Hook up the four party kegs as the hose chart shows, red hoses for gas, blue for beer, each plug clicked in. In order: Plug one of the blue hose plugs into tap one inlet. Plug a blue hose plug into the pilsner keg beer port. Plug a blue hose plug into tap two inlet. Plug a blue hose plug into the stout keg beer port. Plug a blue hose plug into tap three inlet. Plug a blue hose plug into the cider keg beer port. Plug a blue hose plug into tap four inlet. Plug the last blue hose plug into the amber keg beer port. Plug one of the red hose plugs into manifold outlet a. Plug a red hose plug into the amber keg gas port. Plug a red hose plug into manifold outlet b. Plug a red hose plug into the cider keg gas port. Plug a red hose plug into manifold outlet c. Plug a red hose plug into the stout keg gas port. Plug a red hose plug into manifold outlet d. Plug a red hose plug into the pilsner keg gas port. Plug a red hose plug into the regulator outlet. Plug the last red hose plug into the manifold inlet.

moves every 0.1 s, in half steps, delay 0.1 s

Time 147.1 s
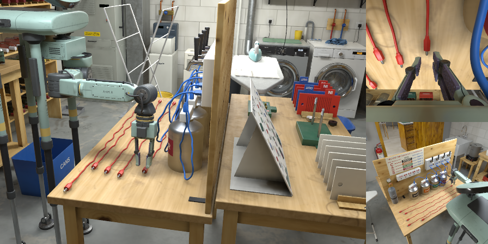C521 R473652537498599485599500484028e390595578

R509530547e492502500
R503538533
R502538517
R500528503
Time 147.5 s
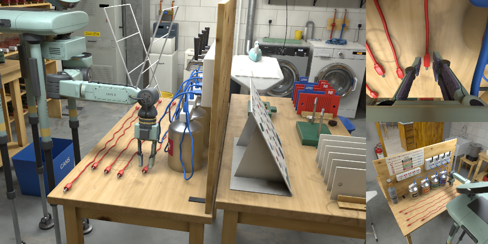C521 R474659545497599485599500483028e388596577

R501516501
hold
R500504500
R500504500500500500472
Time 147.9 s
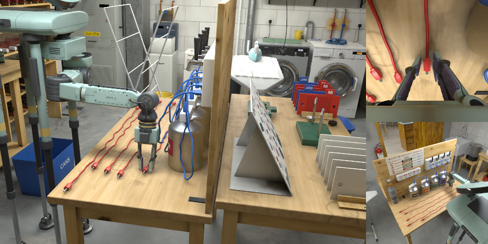C521 R474661545498599485599500483028e388598577

hold
hold
hold
hold
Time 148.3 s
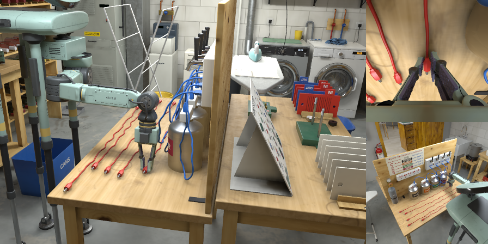C521 R474661545498599485598499483016e388598577

hold
hold
hold
hold
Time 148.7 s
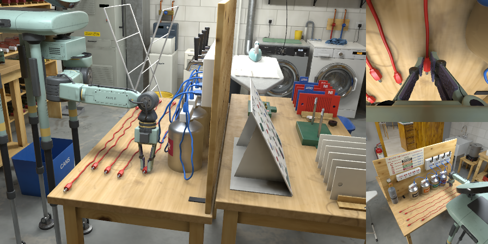C521 R474661545498599485598499483015e388598577

hold
R494492500
R487480501
R469464505
R450458509e455472502
